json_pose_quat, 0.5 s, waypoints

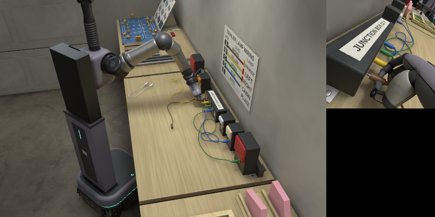R 399 -492 851, 29 -29 -91, -70 -71 0, 0, tips 13 29 90, 16 47 91, 6 38 52, -9 36 47. Base. Camera -832 -1280 1845, 60 54 -59, 65 -76 -4
{"arm": {"position": [0.399, -0.492, 0.851], "rotation": [0.079, 0.904, -0.373, 0.193], "gripper": 0.000, "thumb": [0.013, 0.029, 0.090], "index": [0.016, 0.047, 0.091], "middle": [0.006, 0.038, 0.052], "ring": [-0.009, 0.036, 0.047]}, "base": [0.000, 0.000, 0.000]}

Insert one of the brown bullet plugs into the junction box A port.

{"arm": {"position": [0.416, -0.498, 0.851], "rotation": [0.079, 0.905, -0.371, 0.194], "thumb": [0.018, 0.052, 0.074], "index": [0.021, 0.024, 0.073]}}
